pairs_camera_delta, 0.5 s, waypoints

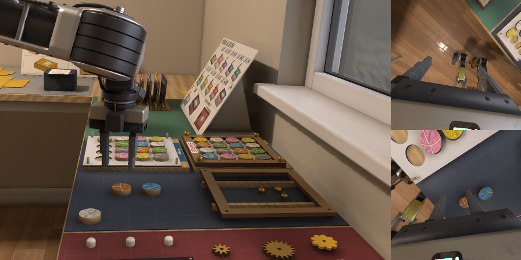R -162 66 949, -7 96 28, 99 10 -9, 45. L -466 -243 1232, -7 96 27, 62 25 -74, 110. Base. Camera 384, 7 -96 -27

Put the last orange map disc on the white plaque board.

R: position x=+13 y=+30 z=-39 rotation rx=-0.1 ry=-5.1 rz=-1.6 | L: position x=+0 y=+0 z=+0 rotation rx=+0.1 ry=+0.0 rz=+0.0 | base forward=+0 left=+0 turn_left=+0.0
